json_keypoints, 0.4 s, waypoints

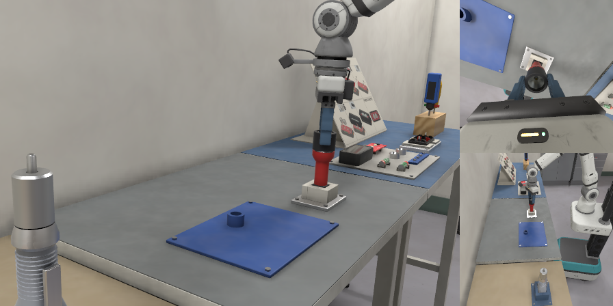R 503 135 937, 0 0 -100, 63 -77 0, 44. Camera -62 930 1121, 71 -67 -23, -68 -73 4
{"arm": {"points": [502.6, 134.4, 1057.1, 482.5, 159.8, 937.2, 522.9, 110.2, 936.9]}}

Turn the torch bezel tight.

{"arm": {"points": [502.9, 134.3, 1055.8, 488.6, 158.0, 935.9, 518.5, 111.7, 935.8]}}
